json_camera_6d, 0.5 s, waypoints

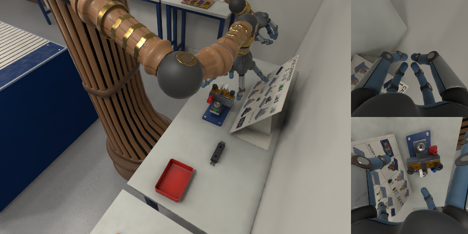R 275 -148 944, 9 63 78, -4 -77 63, 124, tips 0 -77 179, 146 0 157, 0 67 179, -141 0 162. L 532 -438 1135, 79 44 42, 32 -89 34, 19, tips 0 19 179, 20 0 179, 0 -19 179, -19 0 179. Base. Camera 845, 0 -63 -78
{"right": {"position": [0.275, -0.148, 0.944], "rotation": [-0.995, 0.090, 0.040, -0.045, -0.775, 0.630], "gripper": 0.124, "thumb": [0.000, -0.077, 0.179], "index": [0.146, 0.000, 0.157], "middle": [0.000, 0.067, 0.179], "ring": [-0.141, 0.000, 0.162]}, "left": {"position": [0.532, -0.438, 1.135], "rotation": [-0.520, 0.136, 0.843, 0.318, -0.885, 0.339], "gripper": 0.019, "thumb": [0.000, 0.019, 0.179], "index": [0.020, 0.000, 0.179], "middle": [0.000, -0.019, 0.179], "ring": [-0.019, 0.000, 0.179]}, "base": [0.000, 0.000, 0.000]}

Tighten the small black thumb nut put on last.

{"right": {"position": [0.275, -0.143, 0.951], "rotation": [-0.973, 0.228, -0.016, -0.189, -0.763, 0.618], "gripper": 0.084, "thumb": [0.000, -0.057, 0.179], "index": [0.146, 0.000, 0.158], "middle": [0.000, 0.043, 0.179], "ring": [-0.146, 0.000, 0.157]}, "left": {"position": [0.531, -0.438, 1.135], "rotation": [-0.520, 0.136, 0.843, 0.318, -0.886, 0.339], "gripper": 0.019, "thumb": [0.000, 0.020, 0.179], "index": [0.020, 0.001, 0.179], "middle": [0.000, -0.020, 0.179], "ring": [-0.019, 0.000, 0.179]}, "base": [0.000, 0.000, 0.000]}
